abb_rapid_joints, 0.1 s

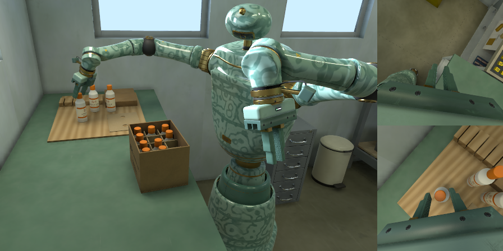R joints 116 54 -113 66 -128 86 -137, 634 -534 151, 27 -36 -89, -80 -60 0, 45. L joints 156 65 -130 97 146 -138 164, 457 487 294, -1 35 -94, 100 0 -1, 16. Torso joints 260. Base. Camera 919 825 617, -51 -75 -43, -84 55 4
T_ROB_R: MoveAbsJ [116.2,54.0,-113.1,66.0,-127.6,86.2,-136.8], vmax, fine, tool0;
T_ROB_R: g_MoveTo 45.5;
T_ROB_L: MoveAbsJ [155.9,64.5,-129.9,96.7,145.7,-138.0,163.8], vmax, fine, tool0;
T_ROB_L: g_MoveTo 16.1;
Set_torso [259.8];
Set_base [0.0,0.0,0.0];

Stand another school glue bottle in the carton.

T_ROB_R: MoveAbsJ [115.2,54.2,-112.9,66.4,-127.7,85.2,-135.9], vmax, fine, tool0;
